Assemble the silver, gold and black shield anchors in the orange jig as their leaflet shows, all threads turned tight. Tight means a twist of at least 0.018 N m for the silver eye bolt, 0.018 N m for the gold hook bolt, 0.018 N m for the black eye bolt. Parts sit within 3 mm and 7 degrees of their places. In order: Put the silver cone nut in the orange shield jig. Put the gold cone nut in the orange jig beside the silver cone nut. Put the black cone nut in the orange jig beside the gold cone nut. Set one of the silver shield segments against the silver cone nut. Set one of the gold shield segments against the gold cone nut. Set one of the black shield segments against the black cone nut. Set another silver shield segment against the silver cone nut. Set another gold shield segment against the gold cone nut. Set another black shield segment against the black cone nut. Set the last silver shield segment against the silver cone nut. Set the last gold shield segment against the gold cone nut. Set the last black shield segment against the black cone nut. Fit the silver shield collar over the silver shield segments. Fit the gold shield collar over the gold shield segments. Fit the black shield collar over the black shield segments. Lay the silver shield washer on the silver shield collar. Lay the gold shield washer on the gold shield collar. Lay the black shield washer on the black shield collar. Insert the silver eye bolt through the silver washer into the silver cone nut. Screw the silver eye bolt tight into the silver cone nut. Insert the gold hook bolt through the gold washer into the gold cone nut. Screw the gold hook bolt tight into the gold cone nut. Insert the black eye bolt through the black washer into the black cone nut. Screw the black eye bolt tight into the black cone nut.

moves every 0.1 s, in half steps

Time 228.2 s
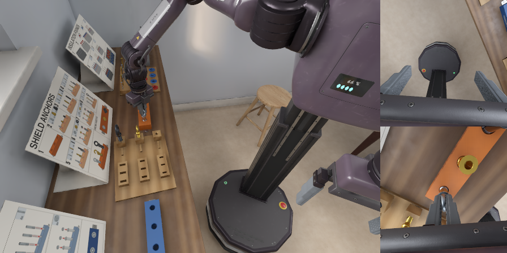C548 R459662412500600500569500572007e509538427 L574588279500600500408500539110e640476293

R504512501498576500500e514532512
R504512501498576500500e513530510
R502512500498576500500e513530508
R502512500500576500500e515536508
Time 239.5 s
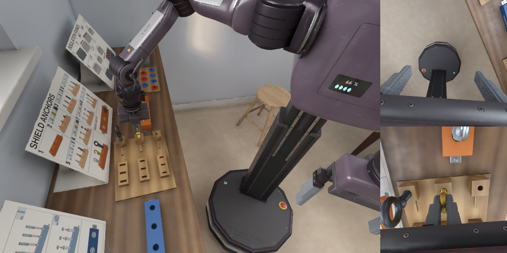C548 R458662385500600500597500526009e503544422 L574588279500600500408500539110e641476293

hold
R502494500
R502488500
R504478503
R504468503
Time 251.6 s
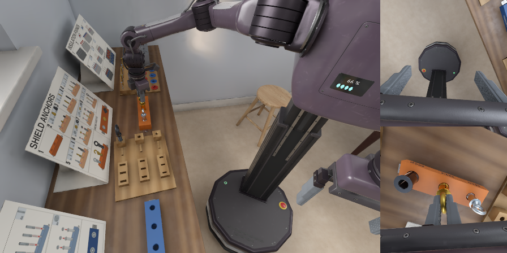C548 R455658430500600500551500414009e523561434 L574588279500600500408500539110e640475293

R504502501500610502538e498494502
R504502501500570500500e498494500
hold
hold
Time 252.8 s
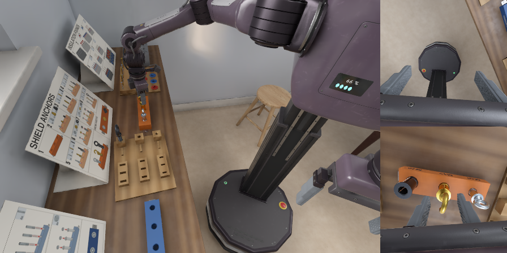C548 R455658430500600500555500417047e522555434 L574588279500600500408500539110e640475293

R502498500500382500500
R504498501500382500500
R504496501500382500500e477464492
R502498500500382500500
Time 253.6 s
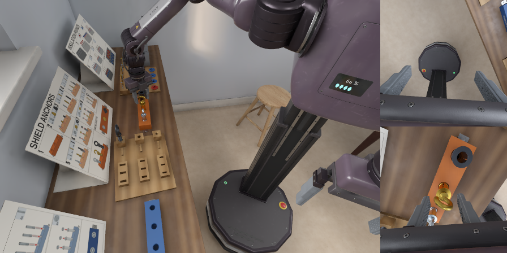C548 R456658429500600500569500572047e512537430 L574588279500600500408500539110e640475293

R502498502500382500500e477472480
R502498500500382500500
R502498498500390500500
R504498501500432500500
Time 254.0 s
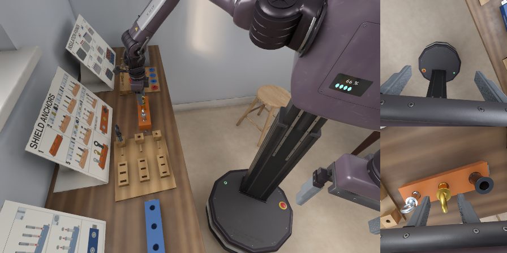C548 R456658430500600500500500600047e506530425 L574588279500600500408500539110e640475293

R502498500500476502500
hold
hold
R504498503
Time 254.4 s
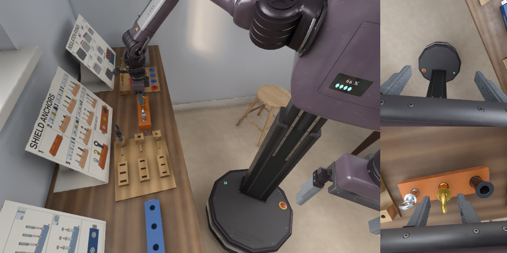C548 R456658429500600500489500599047e506530424 L574588279500600500408500539110e640475293

hold
hold
R502498502
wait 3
R504498501500500500460
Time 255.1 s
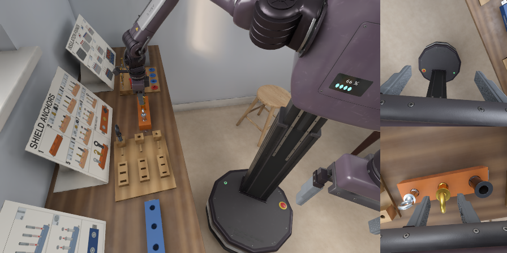C548 R456658430500600500489500599047e506530424 L574588279500600500408500539110e640475293

R504498501500500500460
R502498500500500500460
R502498500500500500460
R502498500500500500470
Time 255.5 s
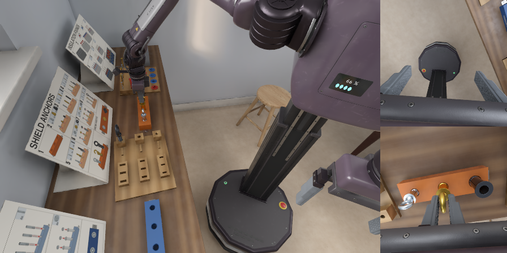C548 R456658430500600500489500599016e506530424 L574588279500600500408500539110e640475293

hold
hold
hold
R504500503500528500500
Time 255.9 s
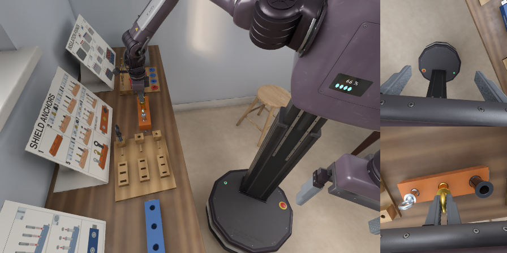C548 R456658430500600500492500600008e506530424 L574588279500600500408500539110e640475293

R504506503500574500500e514528516
R502508502500606500500
R502508502500618500500
R502508502500620500500
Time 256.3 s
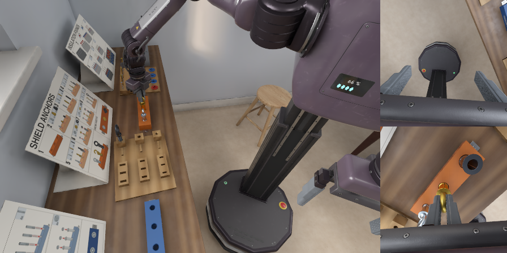C548 R456658430500600500565500576008e510535428 L574588279500600500408500539110e640475293

R502510502500620500500e523546520
R504510503500620500500e527550519
R503510505500618500500e524548514
R503510505500618500500e521546509
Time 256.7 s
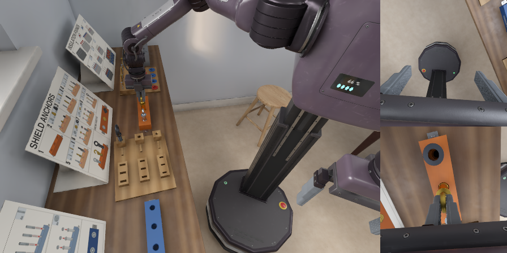C548 R455658430500600500600500509008e516544432 L574588279500600500408500539110e640475293

R504510503500620500500e521546507
R504510503500620500500e519548505
R504510503500620500500e518548503
R503508505500620500500e518546501
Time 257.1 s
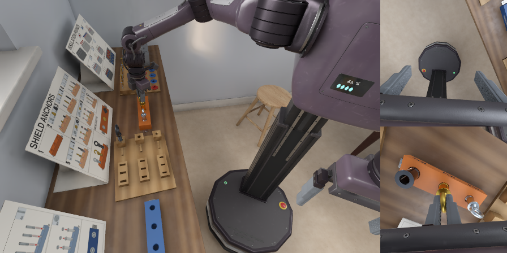C548 R455658430500600500560500420008e520553434 L574588279500600500408500539110e640476293

R503506505500620500500e516544499
R506504503500592500538
R506504503500546500500
hold
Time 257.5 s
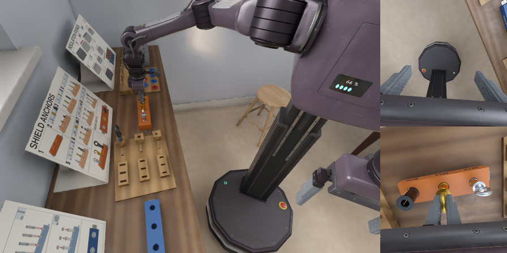C548 R455658430500600500511500401008e523559434 L574588279500600500408500539110e640476293

hold
hold
hold
hold
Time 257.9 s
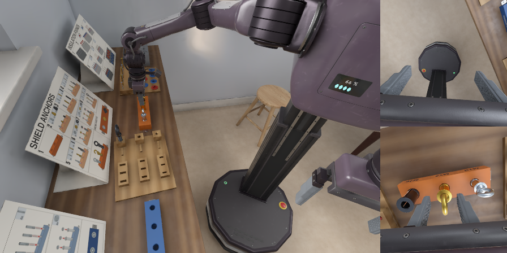C548 R456659430500600500511500401047e523560434 L574588279500600500408500539110e641476293

hold
R502496500500474500500
R502494500500426500500
R502494500500392500500
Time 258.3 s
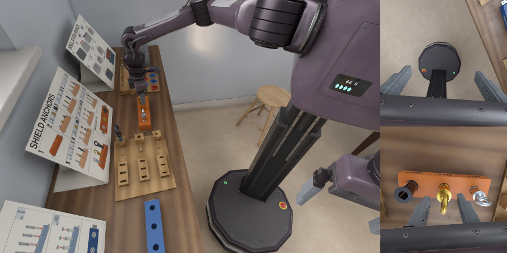C548 R456658430500600500546500411046e522556434 L574588279500600500408500539110e641476293

R502496500500382500500e482464497
R502498500500382500500
R504498503500382500500
R504498501500382500500
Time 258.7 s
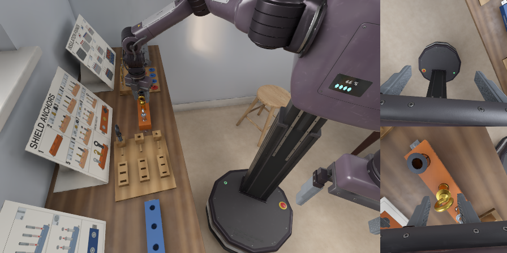C548 R456658430500600500595500470046e518547433 L574588279500600500408500539110e641476293

R502498500500384502500
R502498500500382502500e480466485
R502496500500382500500
R502498502500384500500
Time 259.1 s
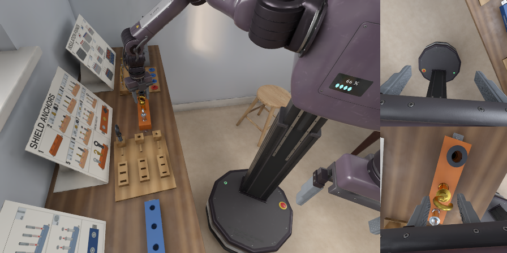C548 R455658430500600500583500556046e513539431 L574588279500600500408500539110e640475293

R502498500500382500500e475470480
R502498500500382500500
R502498500500382502500
R504498501500410502460
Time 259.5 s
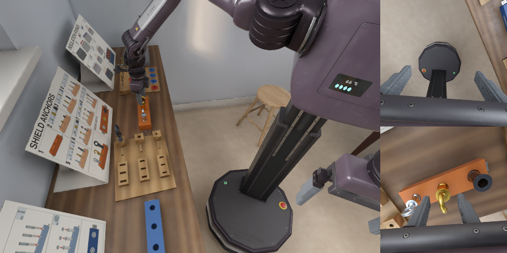C548 R456658430500600500499500600046e507531426 L574588279500600500408500539110e641476293

R504498501500458500460
R502498502500490500460
R502498500500500500460
hold
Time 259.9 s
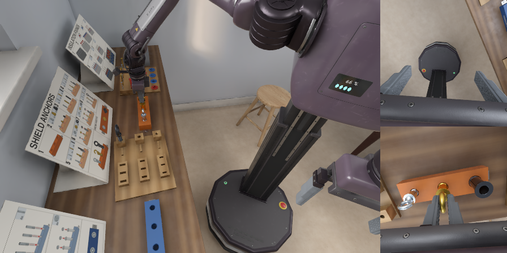C548 R456658430500600500489500599009e506530424 L574588279500600500408500539110e641476293

hold
hold
hold
R502500502500526500500
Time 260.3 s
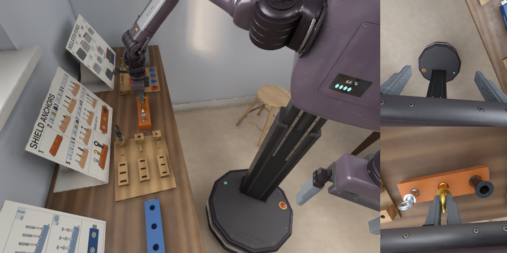C548 R456658430500600500492500600008e506530424 L574588279500600500408500539110e641476293

R502506502500574502500e514528516
R502508502500608502500
R502508502500618500500
R502508502500618500500e523544520
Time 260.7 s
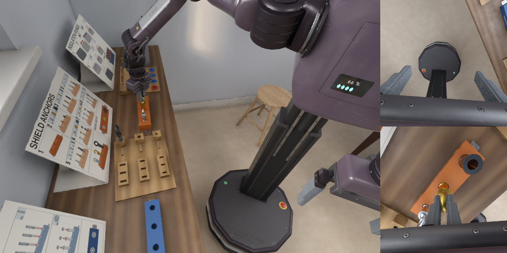C548 R456658430500600500565500576008e510535428 L574588279500600500408500539110e640476293

R502508502500618500500e525546520
R504508503500620500500e524544516
R504508503500620500500e520548513
R504508503500620500500e525546510
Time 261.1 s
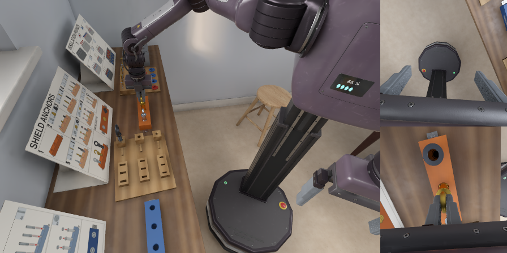C548 R455658430500600500600500497008e516544432 L574588279500600500408500539110e640476293

R504508503500620500500e519548507
R503510505500620500500e518548503
R504510503500618500500e518548501
R504508503500620500500e516548499
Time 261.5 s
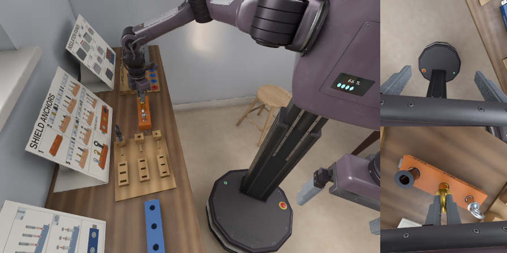C548 R455658430500600500560500420008e520554434 L574588279500600500408500539110e640475293

R504504503500620500500
R504504503498592500500
R506504503500546500500
hold
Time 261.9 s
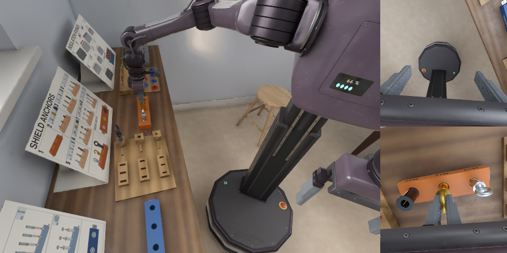C548 R455658430500600500511500401008e523560434 L574588279500600500408500539110e640475293

hold
hold
R504504503500500500538
hold
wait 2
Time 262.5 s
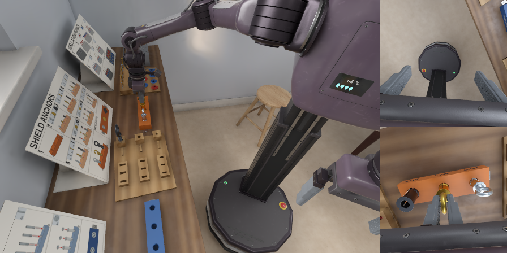C548 R456659430500600500511500401019e523560434 L574588279500600500408500539110e640475293

hold
hold
R504496501
hold
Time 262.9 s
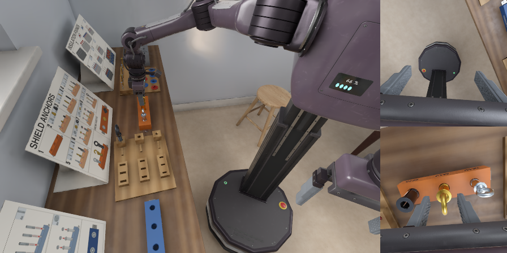C548 R456659430500600500511500401046e524560434 L574588279500600500408500539110e640475293

R502496500500472500500
R502494502500426500500
R502494500500394500500
R502496500500382500500e480464499
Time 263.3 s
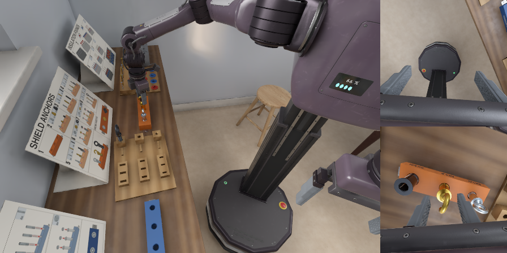C548 R455658430500600500564500423046e521555434 L574588279500600500408500539110e640475293

R502498500500382500500
R502498500500382500500
R502498500500382500500
R502498500500382500500e480464487
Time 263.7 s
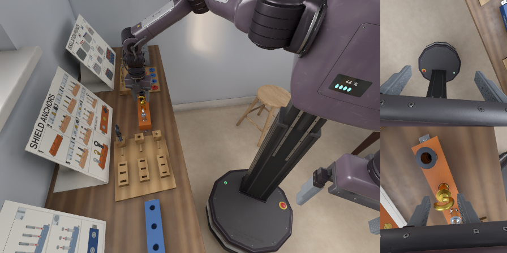C548 R455658430500600500600500503046e517545433 L574588279500600500408500539110e641476293

R502498500500382500500
R504498501500382500500
R504498501500382502500
R502498502500382502500e475468480
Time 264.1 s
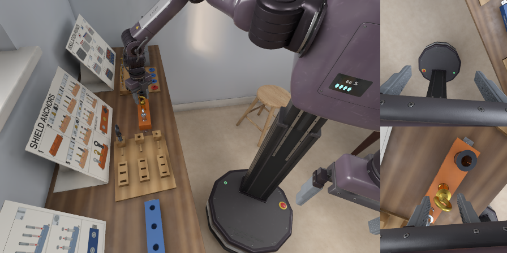C548 R455658430500600500569500573046e512537430 L574588279500600500408500539110e640476293

R502498500500382500500
R502498500500384500500
R504498501500410500460e481482481
R502498500500456500460
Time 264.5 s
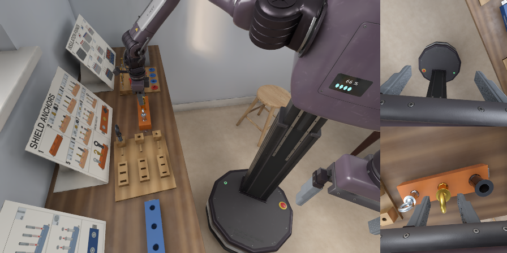C548 R456658430500600500490500600046e506531425 L574588279500600500408500539110e640475293

R502496500500490500460
hold
R504498503500500502460
hold
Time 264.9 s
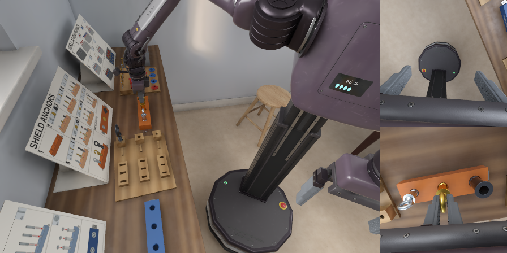C548 R456658430500600500489500599009e506531425 L574588279500600500408500539110e641475293

R502498500
hold
R502500500500528500500
R502506500500576500500
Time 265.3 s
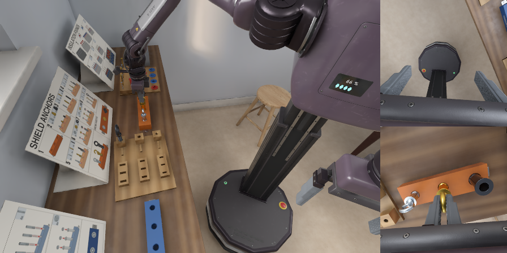C548 R456658430500600500505500600008e507531425 L574588279500600500408500539110e640475293

R502508502500608500500e519538521
R502510502500618500500
R502510502500620500500
R502510502500620500500
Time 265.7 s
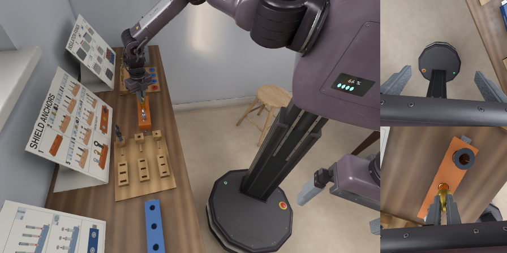C548 R456658430500600500580500560008e511538430 L574588279500600500408500539110e640475293

R502510502500620500500e528546515
R502510502500620500500e526552514
R504510503500618500500
R504510503500618500500
